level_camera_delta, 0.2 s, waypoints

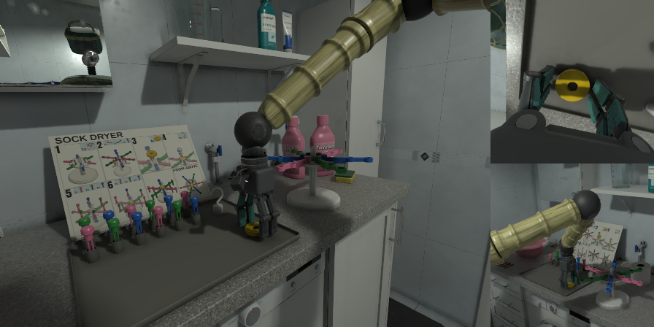R 13 277 552, -1 100 0, -63 -1 78, 70. Base. Camera 307, -1 22 98, 100 5 0

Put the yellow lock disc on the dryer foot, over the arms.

R500500500501500500460 B500500500
